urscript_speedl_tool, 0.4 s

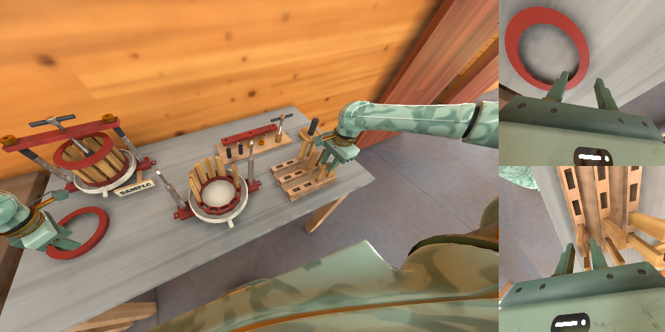R 288 476 387, 0 100 0, -41 0 91, 28. L -539 528 140, 0 100 -1, 81 0 -58, 50. Base. Camera 1389, 0 78 62, 100 0 0

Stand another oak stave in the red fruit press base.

speedl(in_tool([0.000, 0.001, 0.003, 0.00, 0.00, 0.00]), a=5) # right
rq_move(254) # right
speedl(in_tool([0.000, 0.000, 0.000, 0.00, 0.00, 0.00]), a=5) # left
rq_move(139) # left
set_base([0.000, 0.000, 0.000])
